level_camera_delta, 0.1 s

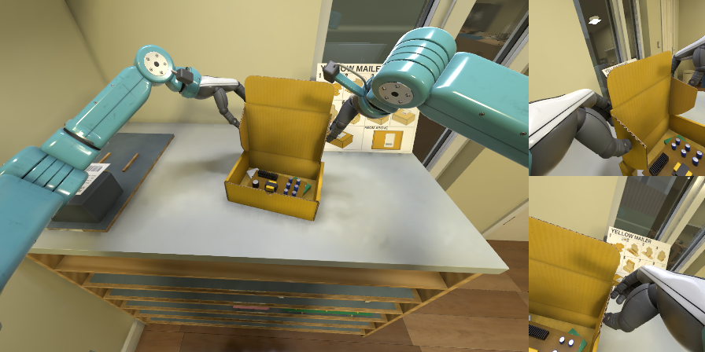R 162 243 414, -31 92 23, 51 -5 86, 28, tips 14 25 124, 21 68 126, 4 68 126. L -50 246 486, 53 84 -15, -57 21 -79, 36, tips 13 -22 124, 21 -73 126, 4 -72 125. Base. Head 14 43. Camera 1315, 0 68 73, 100 0 0

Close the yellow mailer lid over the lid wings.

R493508488507506497501t502500500i500500500m500500500 L497509485506501493499t503500501i500501500m500499500 B500500500
